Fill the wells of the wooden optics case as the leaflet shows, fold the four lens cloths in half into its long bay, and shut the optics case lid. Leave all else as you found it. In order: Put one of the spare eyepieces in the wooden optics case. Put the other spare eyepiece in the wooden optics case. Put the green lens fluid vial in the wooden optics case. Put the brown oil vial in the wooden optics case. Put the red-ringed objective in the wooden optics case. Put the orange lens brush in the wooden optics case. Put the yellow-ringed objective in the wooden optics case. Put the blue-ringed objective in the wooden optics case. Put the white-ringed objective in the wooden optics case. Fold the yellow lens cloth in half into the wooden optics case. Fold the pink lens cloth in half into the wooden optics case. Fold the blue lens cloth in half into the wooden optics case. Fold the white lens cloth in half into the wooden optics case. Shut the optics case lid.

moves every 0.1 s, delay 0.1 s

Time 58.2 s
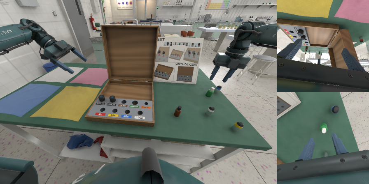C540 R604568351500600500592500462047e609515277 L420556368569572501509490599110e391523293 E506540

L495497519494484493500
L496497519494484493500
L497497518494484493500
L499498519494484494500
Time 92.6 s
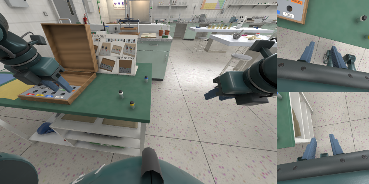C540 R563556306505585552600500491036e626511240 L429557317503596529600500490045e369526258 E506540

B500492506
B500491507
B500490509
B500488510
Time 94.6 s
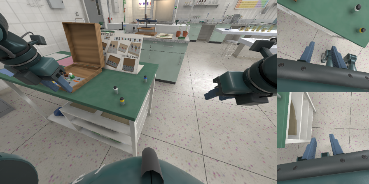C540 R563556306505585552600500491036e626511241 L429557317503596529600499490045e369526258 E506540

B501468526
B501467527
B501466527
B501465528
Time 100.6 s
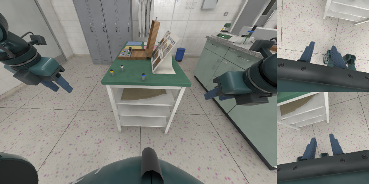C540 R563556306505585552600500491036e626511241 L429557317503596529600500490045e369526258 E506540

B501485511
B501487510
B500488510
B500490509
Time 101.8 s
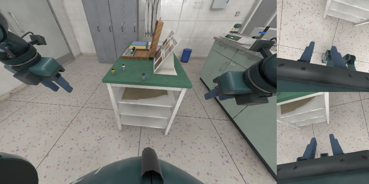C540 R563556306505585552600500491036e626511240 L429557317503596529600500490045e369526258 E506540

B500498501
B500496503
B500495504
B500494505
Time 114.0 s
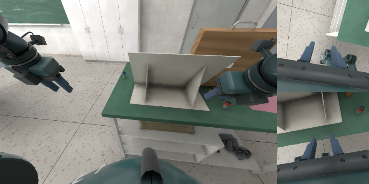C540 R563556306505585552600500491036e628511240 L429557317503596529600500490045e371526258 E506540

B500461499
B500460498
B500460498
B500459499
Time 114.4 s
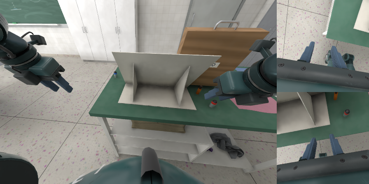C540 R563556306505585552600500491036e628511240 L429557317503596529600499490045e371526258 E506540

B500458499
B500458499
B501458498
B501458498
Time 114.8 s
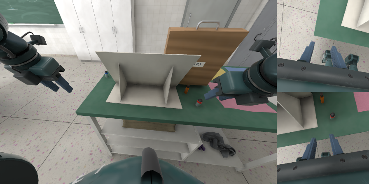C540 R563556306505585552600500491036e628511240 L429557317503596529600500490045e371526258 E506540

B500458499
B500457499
B500457499
B500457498
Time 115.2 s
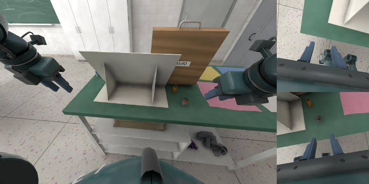C540 R563556306505585552600500491036e628511240 L429557317503596529600500490045e371526258 E506540

B500457498
B500458498
B501459499
B501459499
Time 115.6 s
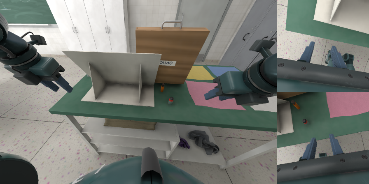C540 R563556306505585552600500491036e628511240 L429557317503596529600500490045e371526258 E506540

B500459499
B500460499
B500461499
B500462499
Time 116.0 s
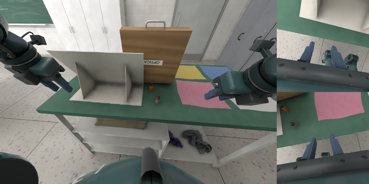C540 R563556306505585552600500491036e628511240 L429557317503596529600500490045e371526258 E506540

B500462498
B500464498
B501465499
B501466499
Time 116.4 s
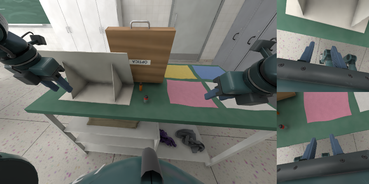C540 R563556306505585552600500491036e627511240 L429557317503596529600500490045e370526258 E506540

B500467499
B500468499
B500470499
B500471499
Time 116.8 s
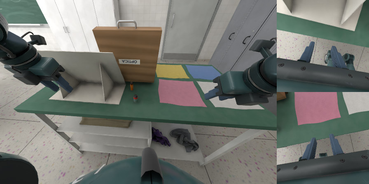C540 R563556306505585552600500491036e627511240 L429557317503596529600500490045e370526258 E506540

B500473499
B500474499
B500476499
B500477499
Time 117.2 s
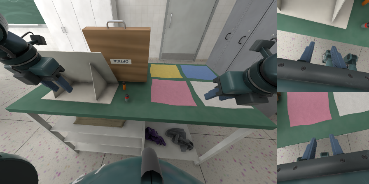C540 R563556306505585552600500491036e627511240 L429557317503596529600500490045e370526258 E506540

B500478500
B500480500
B501483500
B501485499
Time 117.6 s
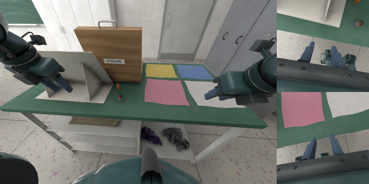C540 R563556306505585552600500491036e626511241 L429557317503596529600500490045e369526258 E506540

B500486499
B500488499
B500490500
B500492500
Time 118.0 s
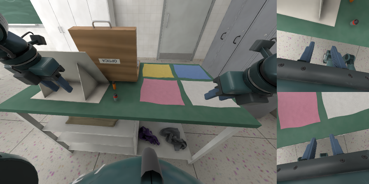C540 R563556306505585552600500491036e626511241 L429557317503596529600500490045e369526258 E506540

B500494500
B500495500
hold
hold
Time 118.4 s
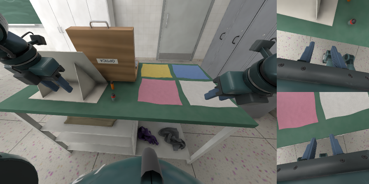C540 R563556306505585552600500491036e626511240 L429557317503596529600500490045e369526258 E506540

hold
L508500500500498500497
L518500501500496500500
L529501502500494500500
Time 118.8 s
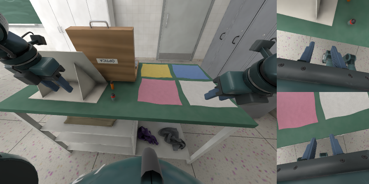C540 R563556306505585552600500491036e626511241 L431557317503596529600500492042e370523260 E506540

L535502504499492500500
L539503507499491500500e526463528
L539504510499490500500e530465529
L537506514500489500500e533470530
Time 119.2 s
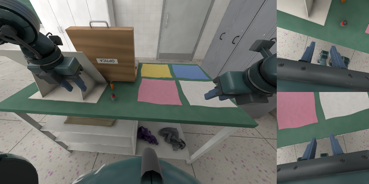C540 R563556306505585552600500490036e626511240 L446558319499596528600500504042e381509271 E506540

L534509517500489499500e535476529
L529513522499489499500
L524517526499488499500
L518521529500489500500
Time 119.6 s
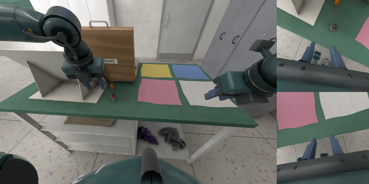C540 R563556306505585552600500490036e626511241 L459562327495596526598500520042e395501284 E506540

L513523529500491500500
L509523525500494500500
L506520522500495499500
L503515516500496499500
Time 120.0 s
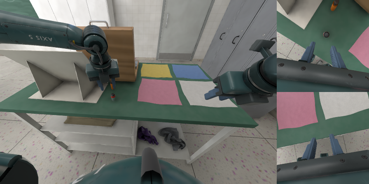C540 R563556306505585552600500491036e626511240 L465572338491597524595500532042e403503293 E506540

L501510511
L500505506500499500500
hold
hold
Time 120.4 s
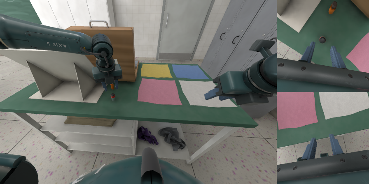C540 R563556306505585552600500491036e626511240 L465576342491597524594500535042e405505295 E506540

hold
hold
L500504500
L500509501e502500501
L500515502
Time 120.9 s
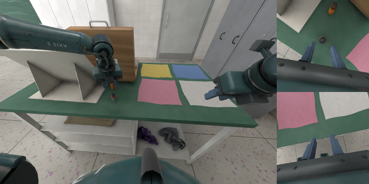C540 R563556306505585552600500491036e626511240 L465577342491597524594500535042e405505295 E506540

L500518502501500501500
L499521503
L499521504
L498519504
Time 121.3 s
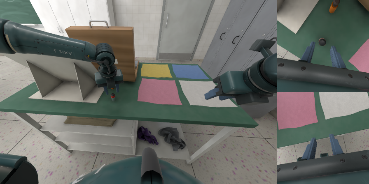C540 R563556306505585552600500491036e626511240 L465584343490596525594501535042e406508297 E506540

L498516504
L499511503
L499507502
L500503501
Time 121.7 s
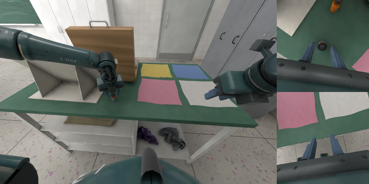C540 R563556306505585552600500491036e626511240 L464590344490596525594501535042e407510299 E506540

hold
hold
L500500500
L500500500500500500494
L499501500
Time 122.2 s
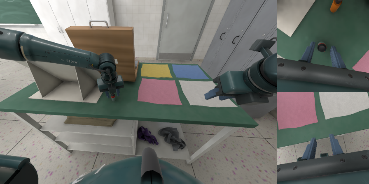C540 R563556306505585552600500491036e626511240 L464591345490596525594500535041e407510299 E506540

L498502500500500500494
hold
L500500499500500500494
L500500499
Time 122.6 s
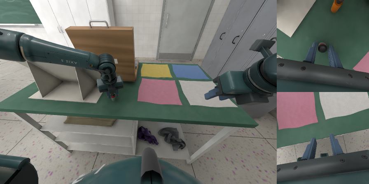C540 R563556306505585552600500491036e626511240 L464591345490596525594500535026e406511299 E506540

L500500500500500500494
hold
hold
hold
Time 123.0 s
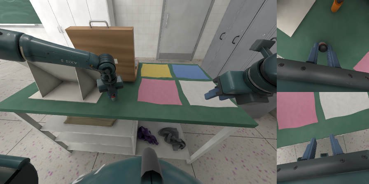C540 R563556306505585552600500491036e626511240 L464591344490596525594500535022e406511299 E506540

L500500500500500500494
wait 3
R499500501500500500497 L500492500
R496501502500499500497 L501482499
R491501504501498500500 L501471497e498486491
R486501507502497500500 L501465494e496483488
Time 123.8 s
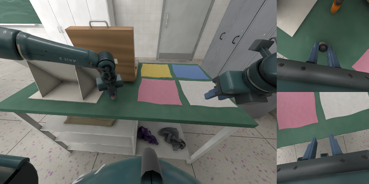C540 R562556306505585552600500491033e625510242 L464586344491596525594500535022e406508297 E506540

R476502511502496501500 L499464489500502500500e492485486
R468504515502494501500 L496469484500503500500e489489485
R463505517503493501500 L494476481500505500500e486492484
R462505518503493501500 L493481480500505500500e485495484
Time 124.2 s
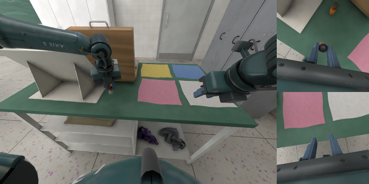C540 R551558311500584554600501498033e618503252 L463573339492596525595500532022e401503291 E506540

R462504517503494501500 L493485480499506500500e485497485
R462504518503494501500 L492487480499506500500
R462504518503494501500 L491489480499506500500
R462505518503494500500 L491490481500506500500
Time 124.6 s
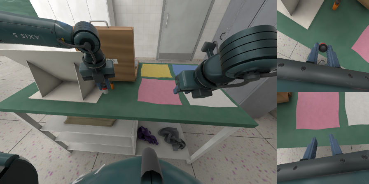C540 R536559319495582558600501507033e606497265 L460566331494596526597500524022e395502284 E506540

R462505517503493500500e469492526 L491491482500506500500
R463505518503493501500e470495524 L491492483500506500500
R463505518503493501500e471499523 L489492485500506500500
R463506519503493501500e472503523 L487493487499506500500
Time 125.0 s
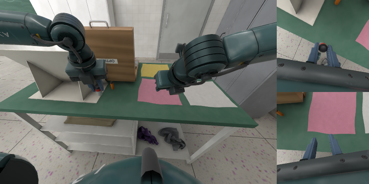C540 R520562327489579560599501516033e593495276 L456563323496596526599500515022e388504278 E506540

R463506519504492501500e473504521 L484494488499505500500
R463505519504491501500e474506519 L481494488500505500500
R463506519504491501500e475507518 L479494489500505500500
R463506519504491501500 L477495490499505500500
